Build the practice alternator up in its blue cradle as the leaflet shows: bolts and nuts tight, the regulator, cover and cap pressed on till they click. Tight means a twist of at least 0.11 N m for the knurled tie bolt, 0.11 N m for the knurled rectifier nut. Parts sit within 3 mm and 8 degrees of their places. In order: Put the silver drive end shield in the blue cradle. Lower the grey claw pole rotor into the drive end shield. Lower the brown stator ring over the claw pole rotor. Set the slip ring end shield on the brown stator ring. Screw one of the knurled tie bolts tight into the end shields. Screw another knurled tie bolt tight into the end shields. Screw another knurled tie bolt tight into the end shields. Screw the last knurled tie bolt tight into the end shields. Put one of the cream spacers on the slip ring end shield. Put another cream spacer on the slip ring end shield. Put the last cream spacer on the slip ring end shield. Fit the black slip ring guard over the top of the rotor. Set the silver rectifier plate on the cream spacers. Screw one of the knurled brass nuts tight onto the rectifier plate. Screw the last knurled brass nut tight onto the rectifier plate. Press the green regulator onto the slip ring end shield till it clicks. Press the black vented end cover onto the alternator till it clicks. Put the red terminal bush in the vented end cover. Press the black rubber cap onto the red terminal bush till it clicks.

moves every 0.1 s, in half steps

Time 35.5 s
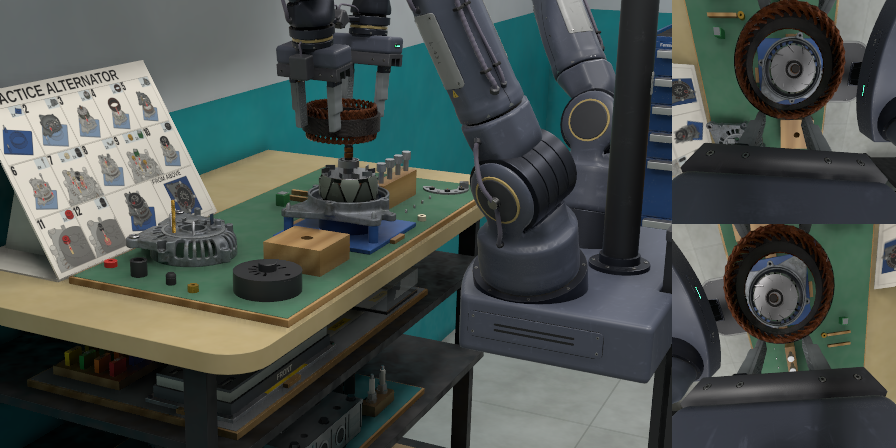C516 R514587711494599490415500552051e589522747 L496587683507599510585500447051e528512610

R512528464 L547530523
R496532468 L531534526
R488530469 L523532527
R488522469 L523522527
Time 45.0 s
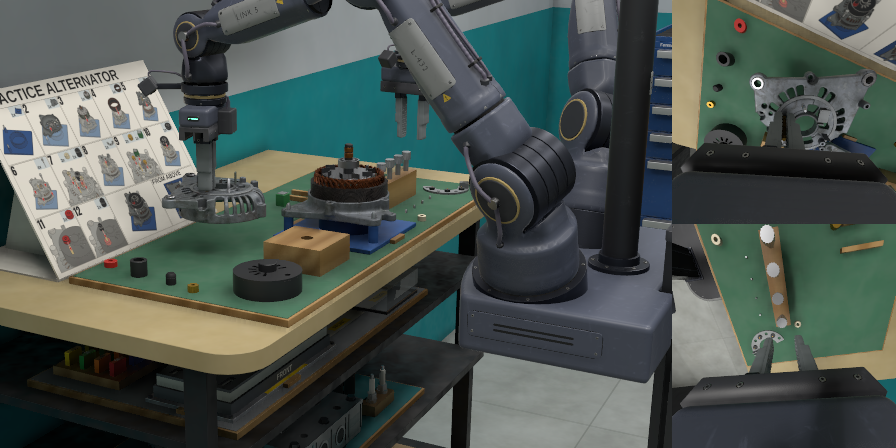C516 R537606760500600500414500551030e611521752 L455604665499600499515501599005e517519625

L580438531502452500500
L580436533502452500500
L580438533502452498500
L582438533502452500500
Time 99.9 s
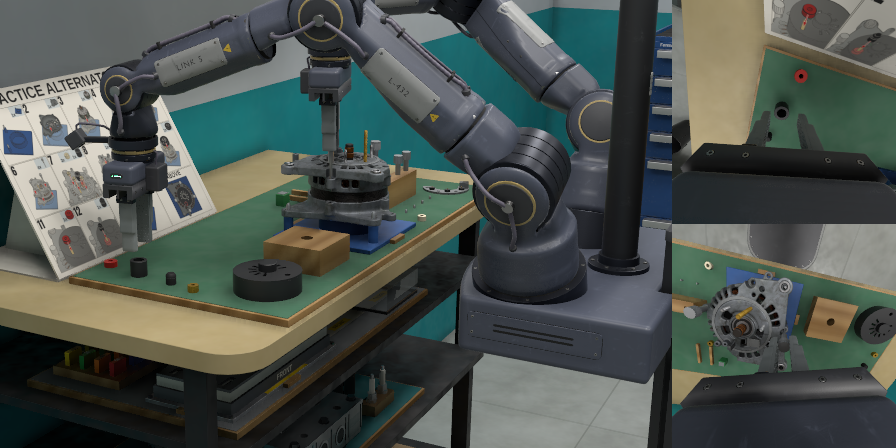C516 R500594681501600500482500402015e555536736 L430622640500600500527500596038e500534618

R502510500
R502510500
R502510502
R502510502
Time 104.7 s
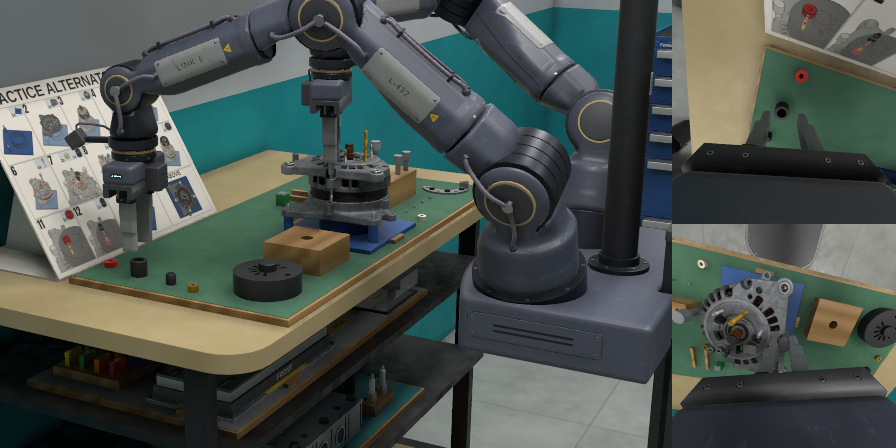C516 R500599681501600500482500402015e555537737 L430621640500600500527500596038e500534618

R500502504
hold
R498502502
hold
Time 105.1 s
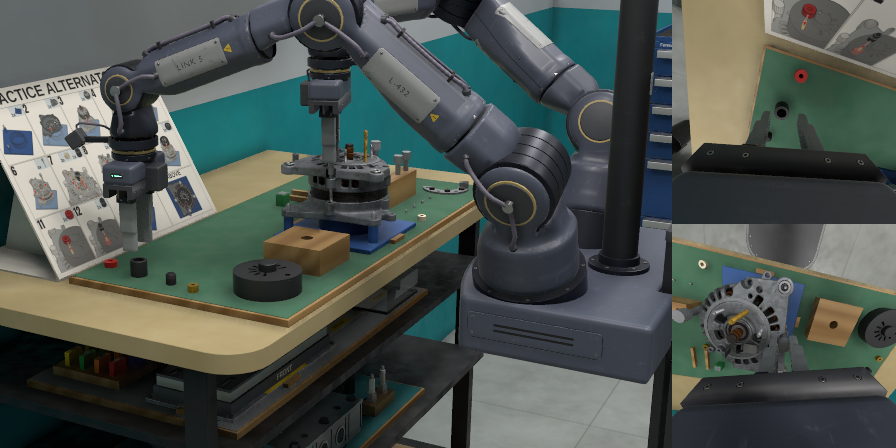C516 R500599681501600500482500402015e554537736 L430621640500600500527500596038e500534618

R498502500
R502502500
R504502500
hold
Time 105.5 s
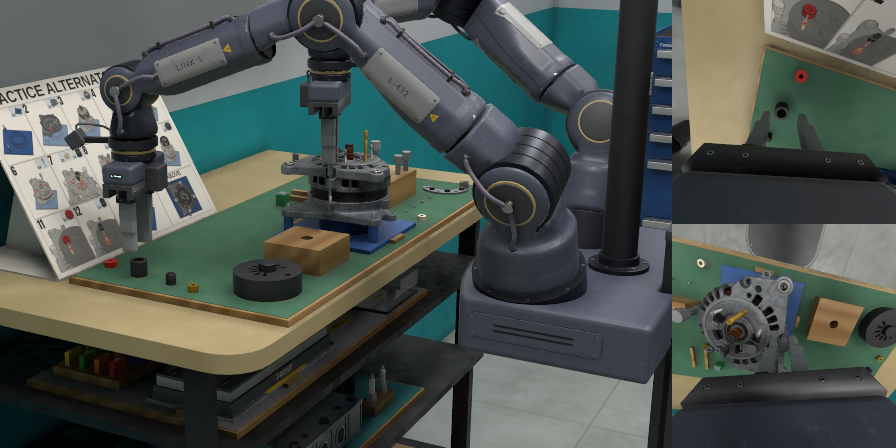C516 R500599681500600500482500402015e554537736 L430622640500600500527500596038e500534618

hold
hold
R504504500
R504508500
hold
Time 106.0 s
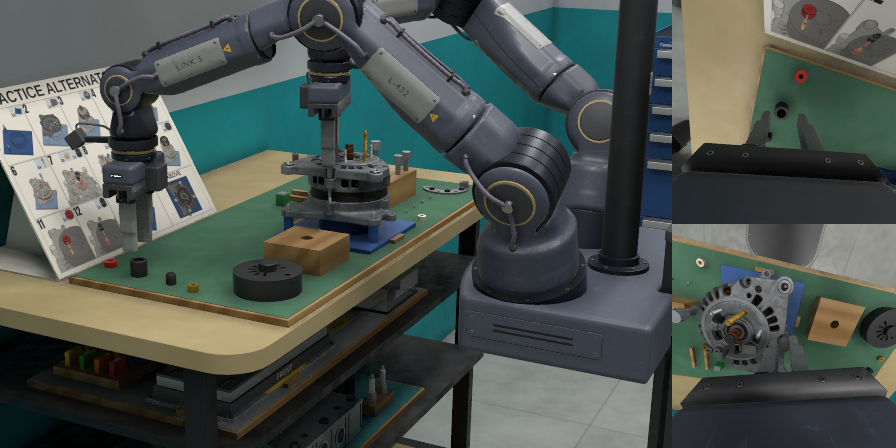C516 R500600681501600500481500402015e554537736 L430622640500600500527500596038e500534618

R504498500
hold
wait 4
R504500500500546500500
R504500500500592500500
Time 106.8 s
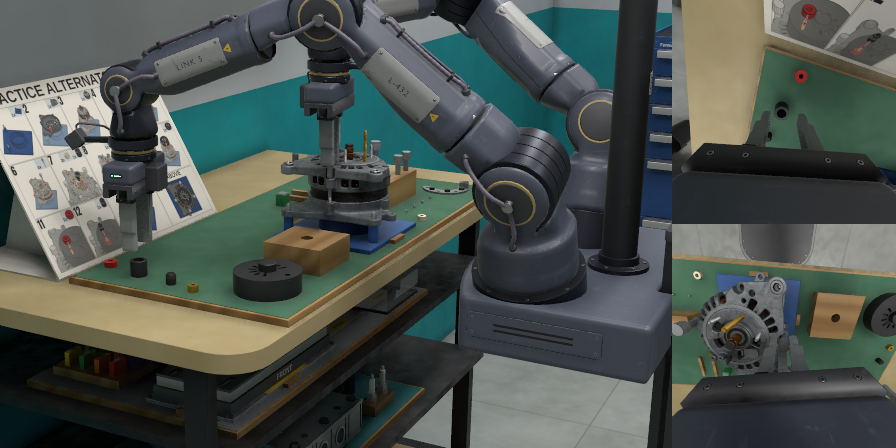C516 R500600681500600500460500409015e555536736 L430621640500600500527500596038e500534618

R504502500500610500500
R504502500500612500500
R504502498500610500500e510482483
R504502498500610500500
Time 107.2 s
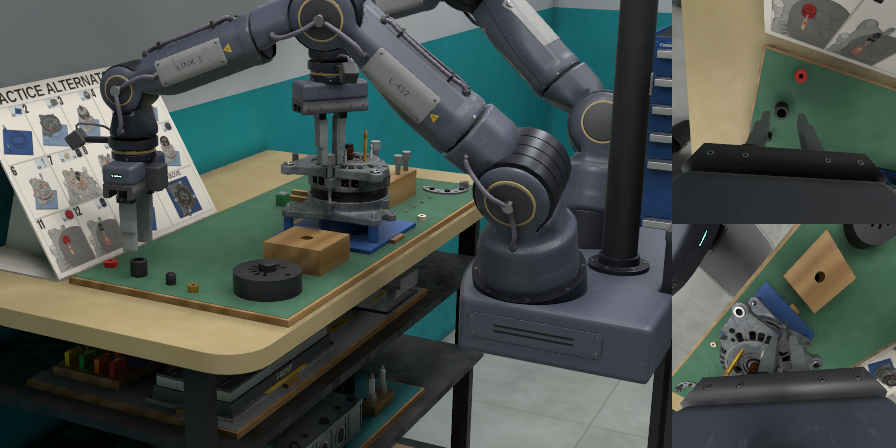C516 R500600681500600500405500468015e558531732 L430622640500600500527500596038e500534618

R504502498500610500500
R504502498500612500500
R504502498500610500500
R504502500500610500500e508484481
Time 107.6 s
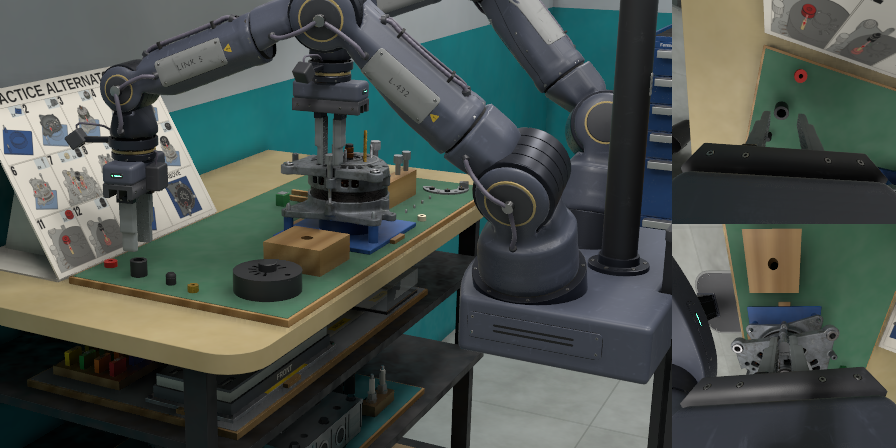C516 R500600681500600500412500548015e561526727 L430621640500600500527500596038e500534618

R504502500500614500500
R504502500500612500500
R504502498500612500500
R504502500500612500500
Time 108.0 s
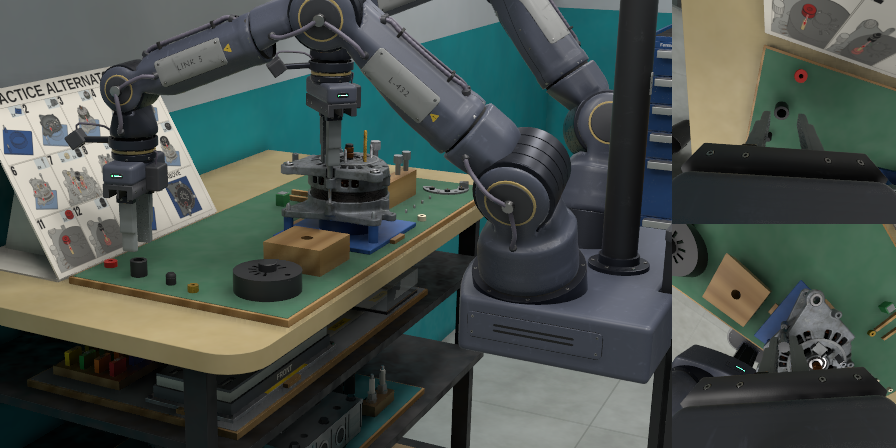C516 R500600681500600500477500597015e564522722 L430622640500600500527500596038e500534618

R504502500500612500500
R504502500500612500500
R504502500500610500500e506492479
R504502500500610500500
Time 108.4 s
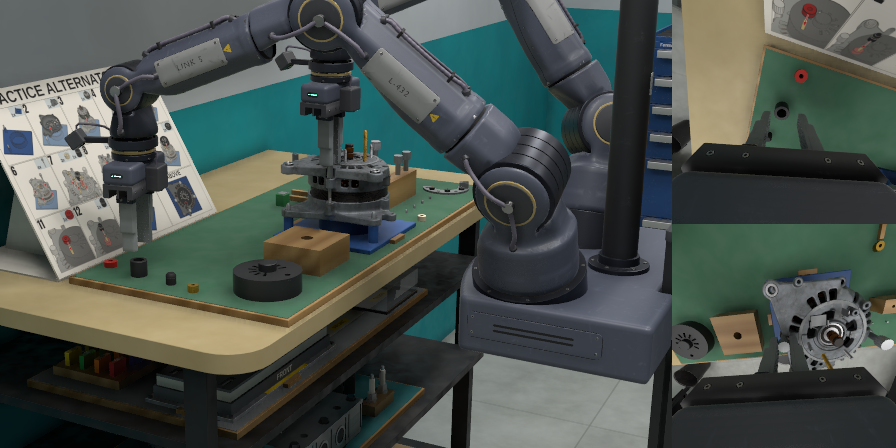C516 R500600681500600500556500583015e566519717 L430622640500600500527500596038e500534618

R504502500500612500500
R504502500500612500500
R504502500500612500500
R504502500500612500500
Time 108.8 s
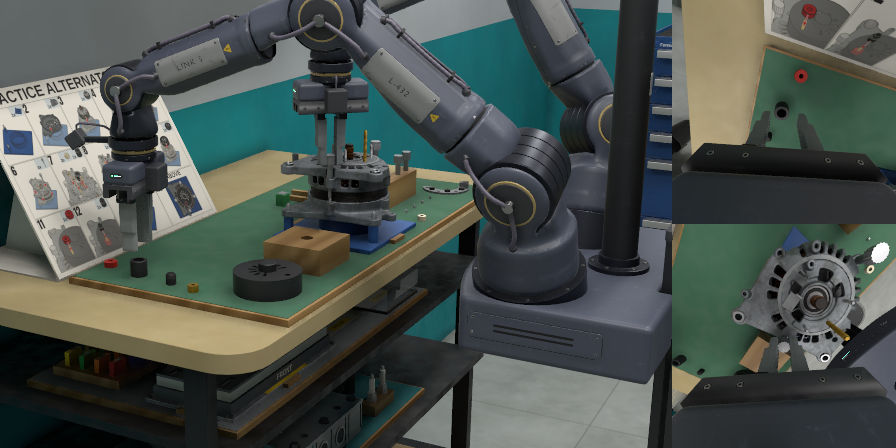C516 R500600681500600500599500513015e568516711 L430622640500600500527500596038e500534618

R504502500500614500500
R504502500500610500500
R504502500500610500500
R504502500500606500514e503496475
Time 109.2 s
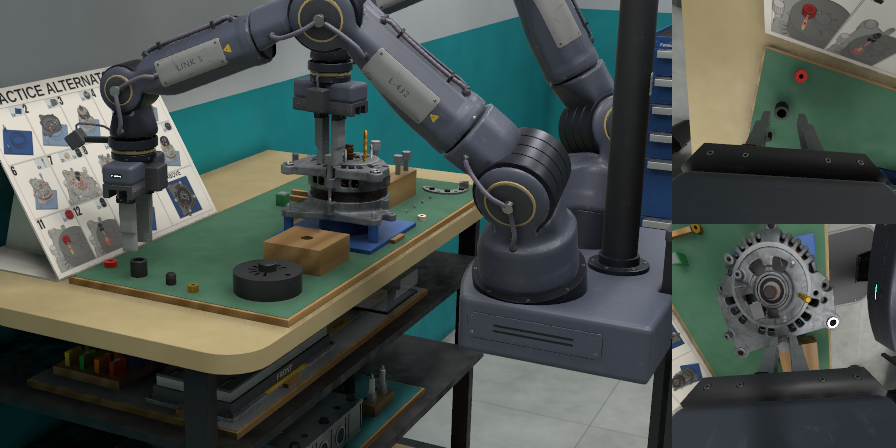C516 R500600681500600500577500437015e570515704 L430622640500600500527500596038e500534618

R504502500500570500507
R504502500500522500500
R504500500500460500500
R504500500500412500500
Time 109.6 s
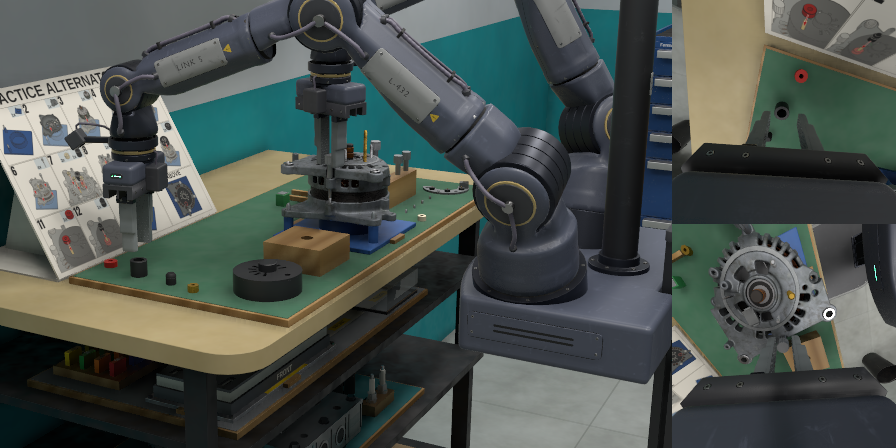C516 R500600680500600500578500438022e570515703 L430622640500600500527500596038e500534618

R502496502500390500500
R502496502500390500500
R502498502500388500500
R502498500500388500500
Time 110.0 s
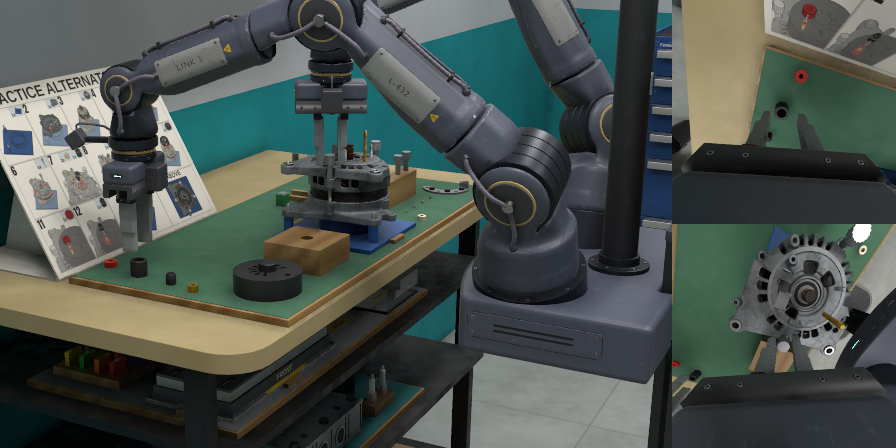C516 R500600681500600501599500516022e568516709 L430622640500600500527500596038e500534618

R502498500500390500500
R502500502498390500500e488514536
R504500502498388500500
R504498502500388500500
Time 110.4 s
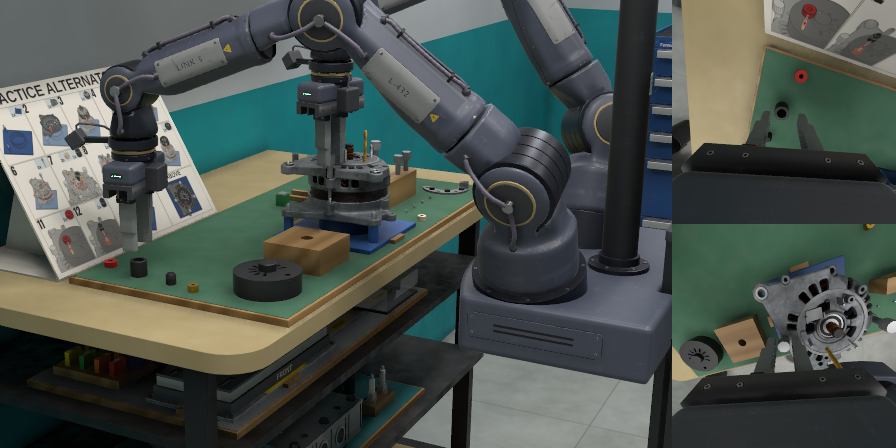C516 R500600681500600500555500584022e567518716 L430622640500600500527500596038e500534618

R502498500500390500500
R502500500500390500500
R502500500500390500500
R504500500500388500500
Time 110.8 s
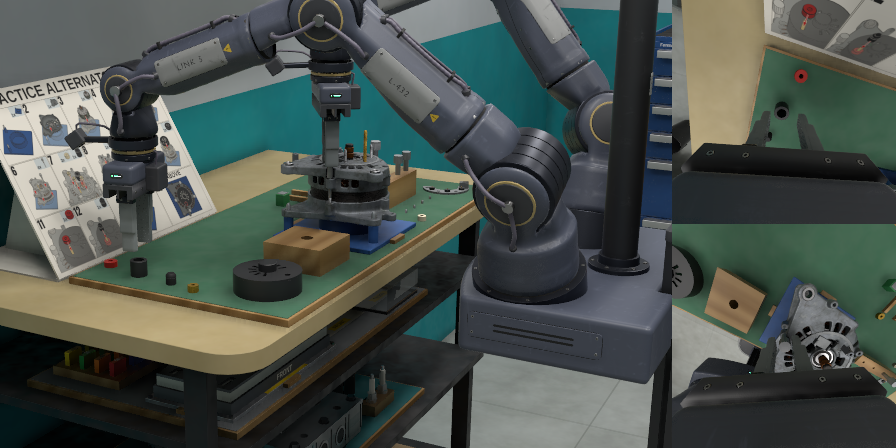C516 R500600680500600500476500597022e564521721 L430621640500600500527500596038e500534618

R502498502500388500500e485522530
R502498502500388500500
R502500502500388500500
R504500500500390500500
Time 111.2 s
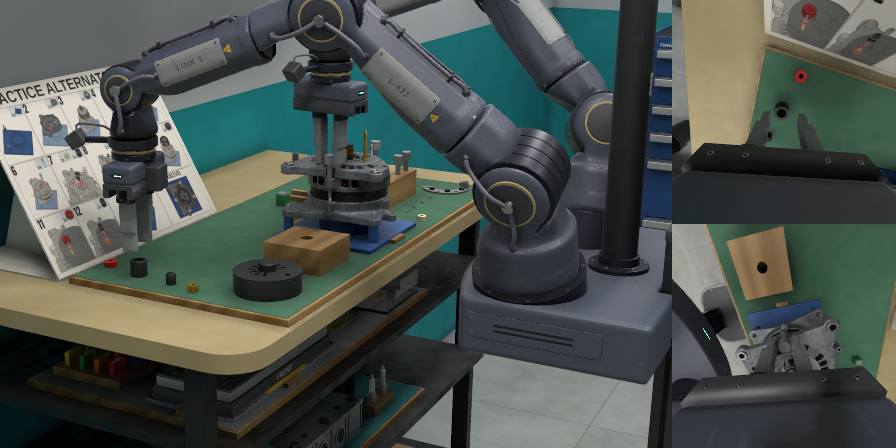C516 R500600681500600500412501547022e562525726 L430622640500600500527500596038e500534618

R504498500500390500500
R502498500500386500500
R502498500498390500500e483526526
R502500502500388500500
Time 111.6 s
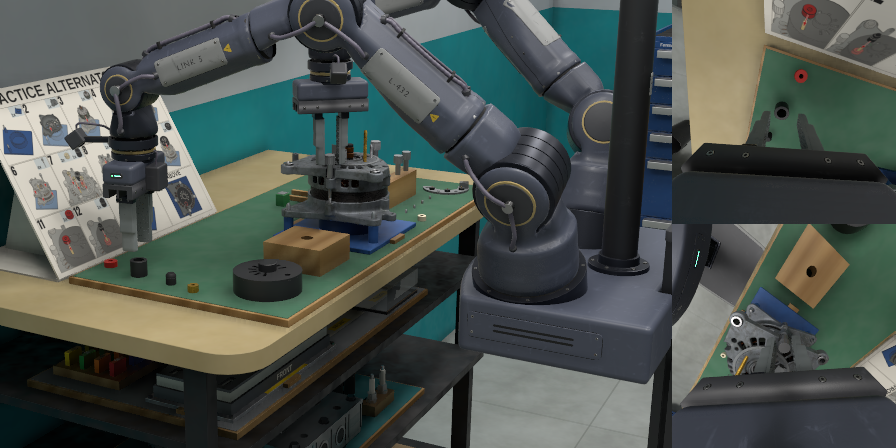C516 R500600680501600499406501466022e559530731 L430621640500600500527500596038e500534618

R502500502500388502500
R504500500500388500500
R504498500500390500500e484530520
R502498502500396500478
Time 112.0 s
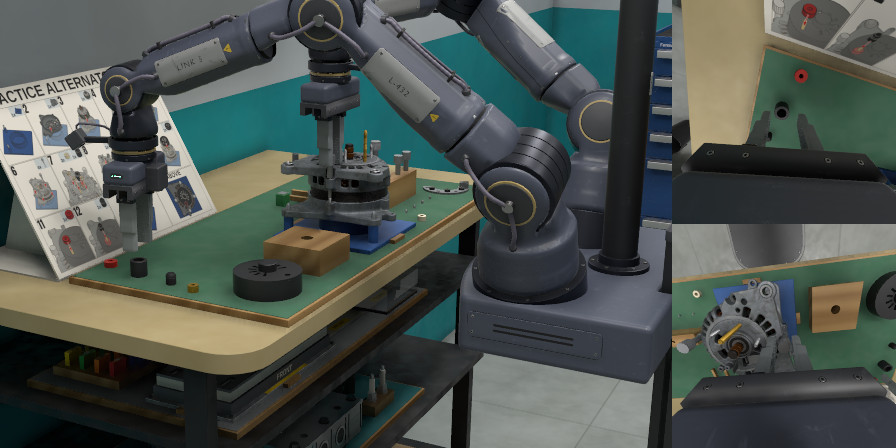C516 R500600680501600500461500408022e556535735 L430622640500600500527500596038e500534618

R502500502500436500500
R502500500500480500500
hold
hold
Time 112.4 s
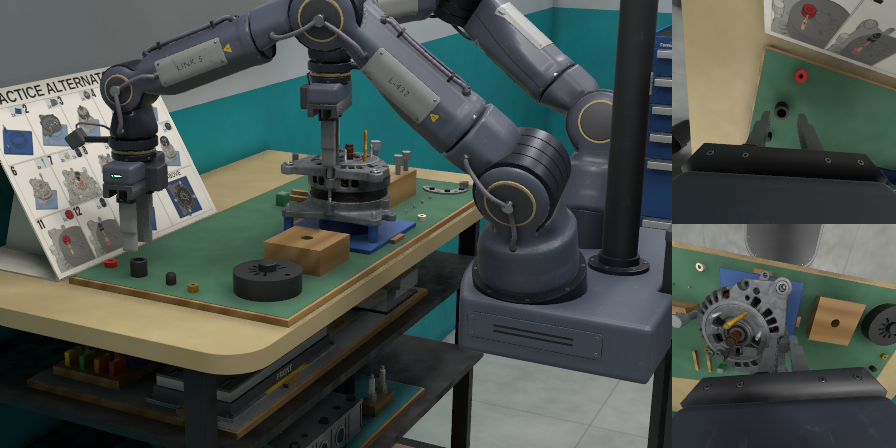C516 R500600681501600501478501403015e554537736 L430621640500600500527500596038e500534618

hold
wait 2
R502498500498546500500
R502498500500592500500
R502498500500610502500
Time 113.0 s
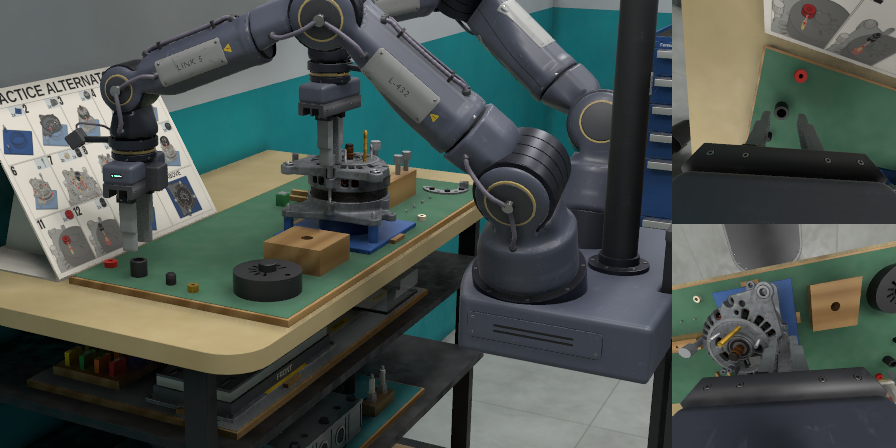C516 R500600681501600500439500421015e556534735 L430621640500600500527500596038e500534618

R502498500500612502500e512478484
R504498500500610500500
R504498500500610500500
R504498500500610500500
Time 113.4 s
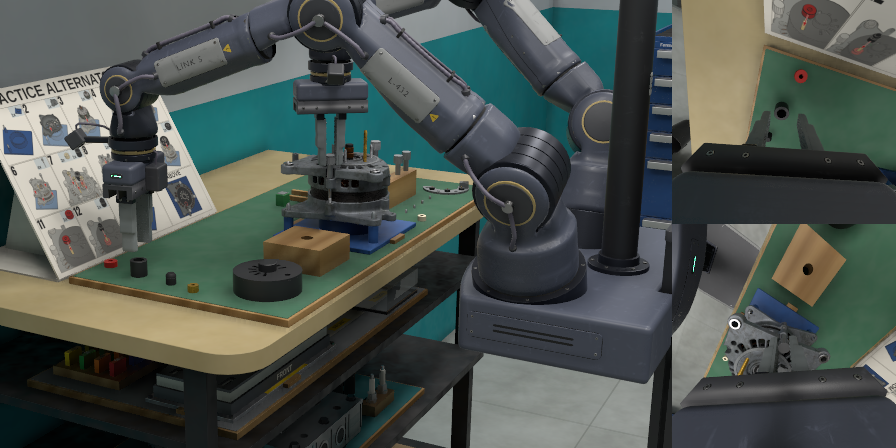C516 R500600681500600499400500492015e559529731 L430622640500600500527500596038e500534618

R504498500500608500500
R504498500500610500500
R504498500500612500500e508486481
R504498500500610498500
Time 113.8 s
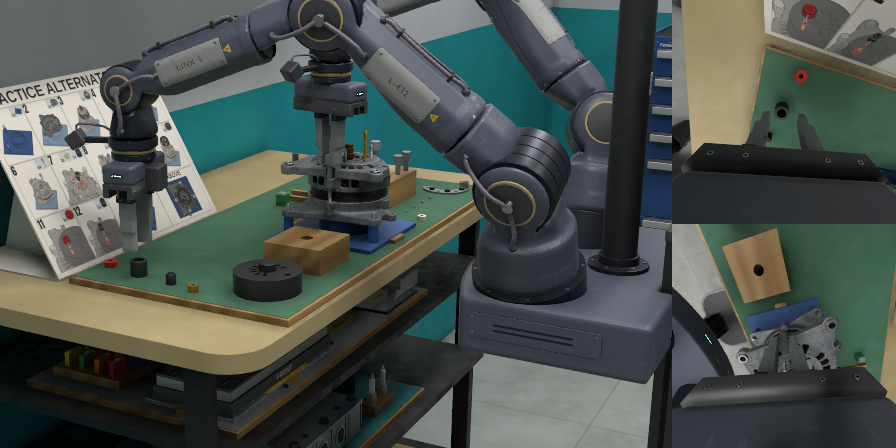C516 R499600681500600500426500568015e562525726 L430622640500600500527500596038e500534618

R504498500500610500500
R506498499500610500500
R506498499500608500500
R506498499500612498500
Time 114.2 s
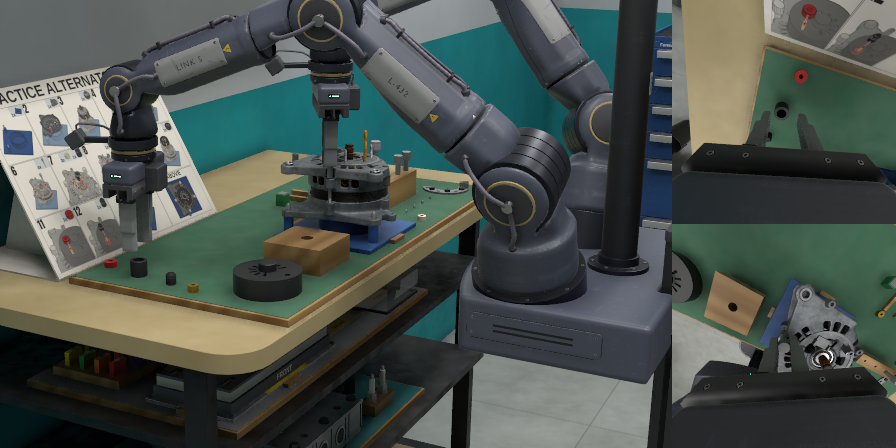C516 R499600681499600500500500600015e565521721 L430622640500600500527500596038e500534618

R506498499500612500500
R506498499500608500500
R506498499500610500500
R506498497500610500500e504492479
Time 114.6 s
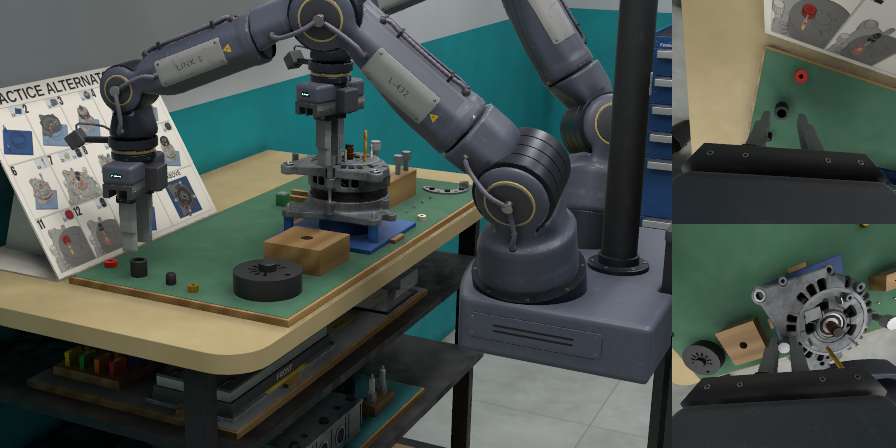C516 R499600681499600501574500568015e567518714 L430622640500600500527500596038e500534618

R506498497498610500500
R506498497498610500500
R504498498500610500500
R504498498500608500500
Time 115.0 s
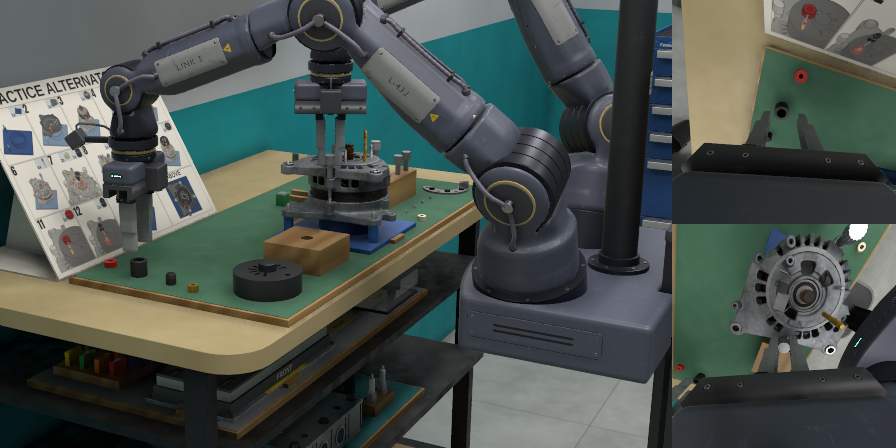C516 R500600681500600501600500492015e568516709 L430622640500600500527500596038e500534618

R504498498500608500500
R504498498500612500500
R504498498500602500515
R504498498500566500507
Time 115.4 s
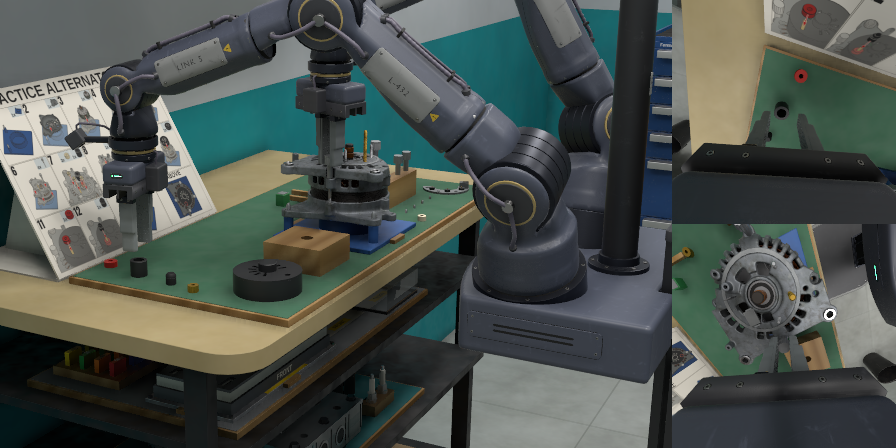C516 R500600681501600501566500425015e570514703 L430622640500600500527500596038e500534618

R504498498500520500500
R504498498500460500500
R502498502500414500500
R502500504500394500500
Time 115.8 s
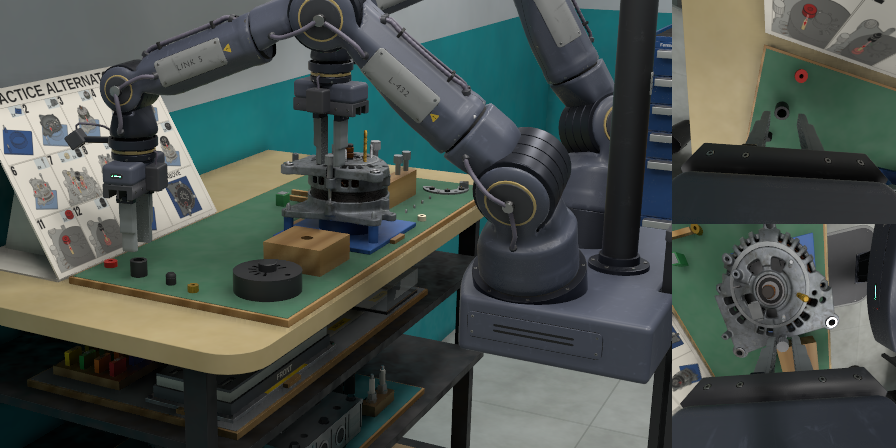C516 R500600680500600501589500454022e570515704 L430622640500600500527500596038e500534618

R502500502498386500500e490510537
R502498500498388500500
R502498502500388500500
R502498500500386500500
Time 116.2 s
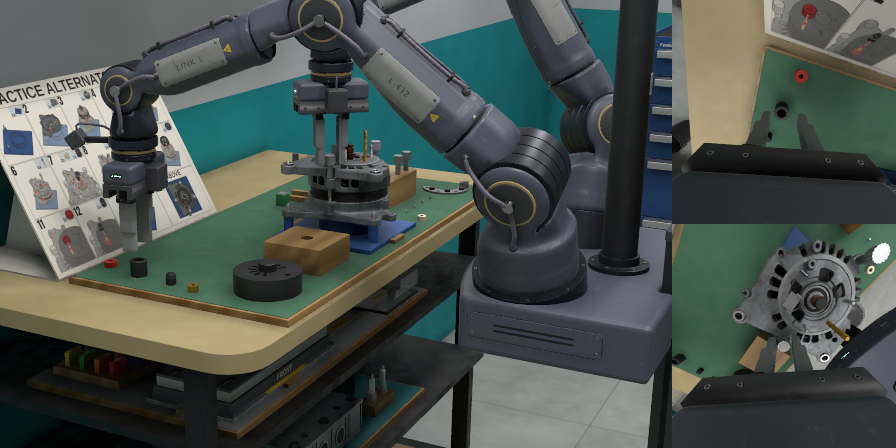C516 R500600681500600500594500535022e568516711 L430622640500600500527500596038e500534618

R504500500500388500500
R502500502500388500500
R502500502500388500500
R502498500500390500500e486516532
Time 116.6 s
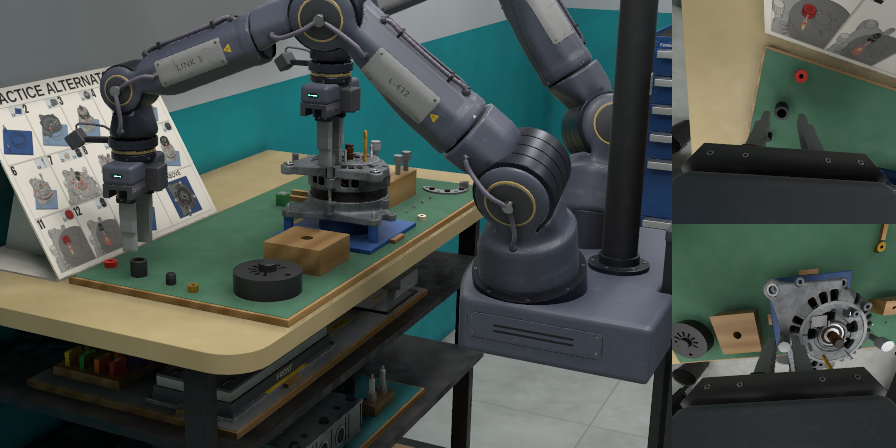C516 R500600681500600500537500593022e566519716 L430622640500600500527500596038e500534618

R504498500500388500500
R504500502500388500500
R502500500500386500500
R502498500500388500500
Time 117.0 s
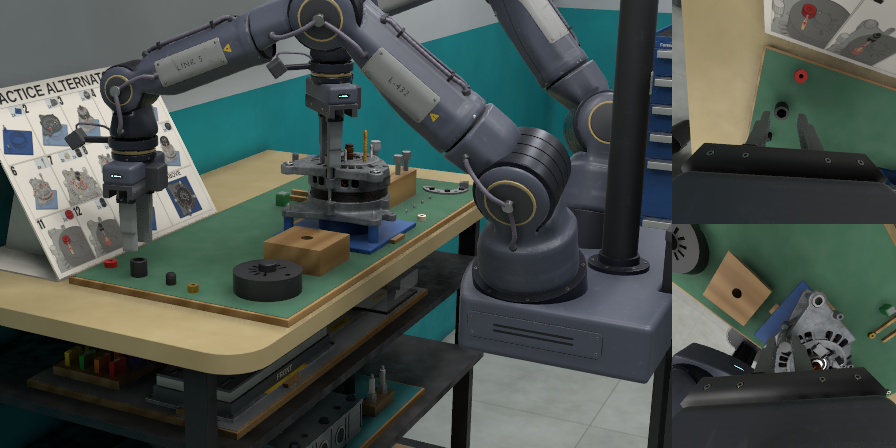C516 R500600680500600500456500590022e563522722 L430622640500600500527500596038e500534618

R504498502500390500500
R504500502500388500500
R502500500500386500500e483526528
R502498500500386500500
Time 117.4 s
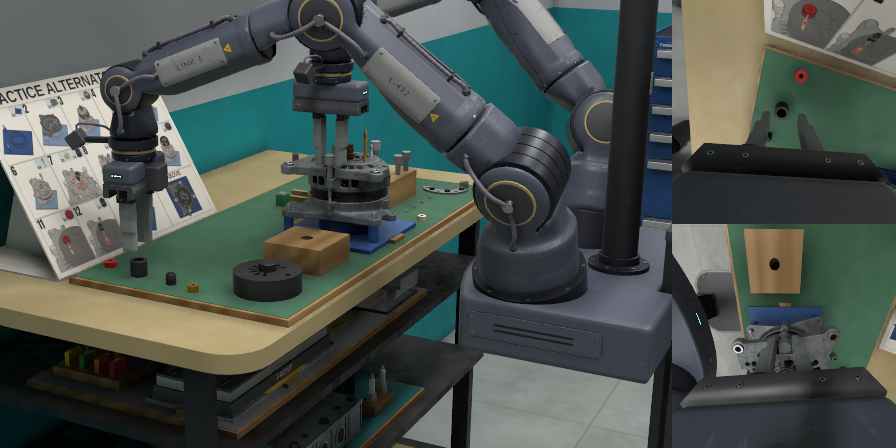C516 R500600680500600500404500527022e561526728 L430622640500600500527500596038e500534618

R502498502500388500500
R502498502500390500500
R504500500500390500500
R502500500500388500500e482530522
